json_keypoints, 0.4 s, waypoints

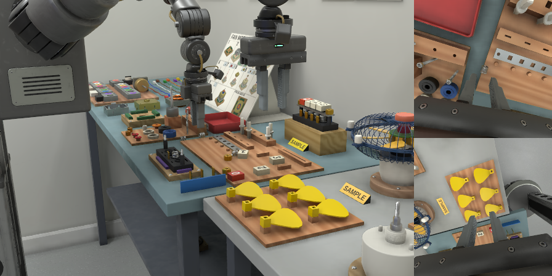R 450 -350 1074, 0 0 -100, -100 0 0, 27. L 457 184 908, 0 0 -100, 14 -99 0, 27. Base. Camera 69 -1175 1274, 28 92 -28, 95 -30 -3
{"right": {"points": [450.0, -350.3, 1193.9, 473.6, -350.3, 1073.9, 426.8, -350.1, 1073.9]}, "left": {"points": [456.7, 183.6, 1027.6, 460.3, 160.5, 907.6, 453.5, 206.7, 907.6]}, "base": [0.0, 0.0, 0.000]}

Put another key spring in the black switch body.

{"right": {"points": [450.2, -350.4, 1193.9, 473.7, -350.5, 1073.9, 427.0, -350.3, 1073.8]}, "left": {"points": [456.9, 183.3, 991.0, 460.5, 160.2, 871.0, 453.8, 206.4, 871.0]}}
